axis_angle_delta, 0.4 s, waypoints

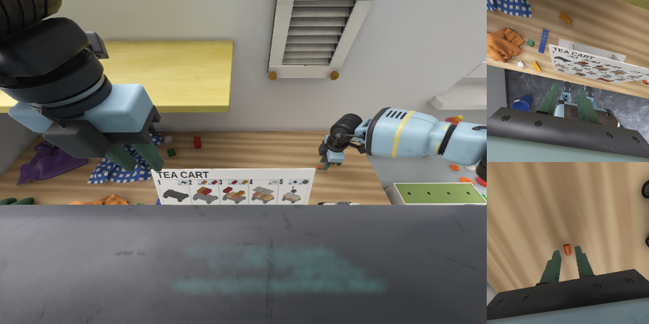R 485 -341 42, -1 -8 -100, -99 11 1, 28. L 259 162 402, 0 0 -100, 0 -100 0, 35. Base. Head 0 57. Camera 118 0 621, 55 0 -84, 0 -100 0

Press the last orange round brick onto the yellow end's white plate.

right position: -0.1 -0.5 1.3; rotation: 0.99 -0.12 0.02 30.2
left position: 0.0 0.0 0.0
head: 0.1 -0.1
